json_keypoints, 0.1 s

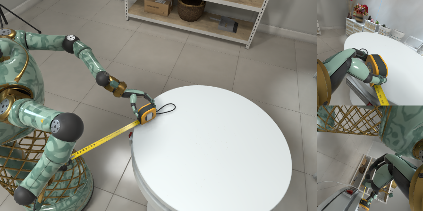R 165 -288 121, 81 17 -56, -21 98 0, 6, tips 15 26 91, 15 52 92, 6 37 52. L 463 -227 150, 8 -86 -50, -98 -15 11, 64, tips 24 -1 104, 19 -76 105, 4 -78 106. Camera 219 -744 847, 33 57 -75, 90 -44 6
{"right": {"points": [67.3, -308.5, 187.5, 167.5, -300.9, 120.6, 162.1, -275.5, 120.6], "thumb": [15.0, 26.1, 90.6], "index": [15.1, 51.9, 92.1], "middle": [5.6, 37.4, 52.5]}, "left": {"points": [454.0, -123.0, 210.1, 421.8, -232.9, 154.8, 504.4, -220.2, 145.5], "thumb": [24.0, -0.6, 104.1], "index": [18.5, -76.4, 105.4], "middle": [4.1, -78.2, 105.5]}}

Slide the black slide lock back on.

{"right": {"points": [66.4, -308.9, 187.8, 166.6, -301.6, 120.9, 161.1, -275.4, 120.9], "thumb": [15.0, 24.6, 90.6], "index": [15.1, 53.4, 92.1], "middle": [5.6, 37.5, 52.4]}, "left": {"points": [454.1, -123.1, 210.1, 420.6, -233.1, 154.0, 507.3, -219.2, 144.5], "thumb": [14.9, 3.0, 105.6], "index": [17.5, -81.0, 106.5], "middle": [3.0, -83.3, 105.5]}}
